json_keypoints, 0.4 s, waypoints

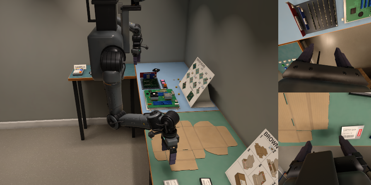R 312 -448 97, 0 0 -100, 24 -97 0, 94. L 165 607 225, 0 0 -100, -36 -93 0, 70. Base. Camera 162 -1350 897, 1 90 -45, 100 -2 -1
{"right": {"points": [311.5, -447.7, 216.6, 298.3, -392.8, 96.4, 325.6, -503.4, 96.8]}, "left": {"points": [165.1, 607.2, 344.9, 148.9, 565.4, 224.8, 181.3, 649.3, 224.9]}, "base": [0.0, 0.0, 0.000]}

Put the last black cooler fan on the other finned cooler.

{"right": {"points": [312.7, -447.7, 216.7, 300.0, -392.1, 96.7, 326.5, -503.0, 96.7]}, "left": {"points": [166.7, 607.6, 345.1, 150.3, 565.4, 225.2, 183.1, 649.2, 225.0]}, "base": [78.0, 52.6, -0.098]}
